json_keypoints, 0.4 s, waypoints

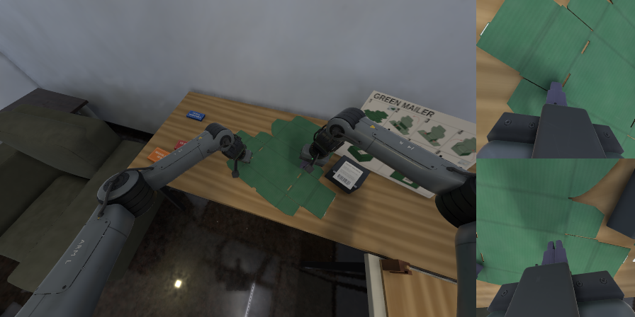R 586 -291 56, 11 4 -99, -39 -92 -8, 4. L 639 -32 20, 33 -26 -91, -35 -93 14, 0. Base. Head 0 57. Camera 230 0 667, 54 0 -84, 0 -100 0
{"right": {"points": [572.5, -296.4, 175.1, 590.7, -280.5, 57.0, 581.5, -302.5, 55.0]}, "left": {"points": [599.1, -0.9, 128.4, 635.5, -41.5, 21.1, 642.6, -23.0, 18.3]}, "base": [0.0, 0.0, 0.000], "head": [0.001, 1.001]}

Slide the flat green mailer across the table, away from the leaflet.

{"right": {"points": [618.5, -348.5, 175.0, 648.4, -345.3, 58.0, 635.2, -368.9, 57.1]}, "left": {"points": [583.8, -39.4, 156.3, 616.1, -81.0, 48.0, 621.6, -62.0, 44.2]}, "base": [0.0, -0.2, 0.000], "head": [0.004, 0.999]}
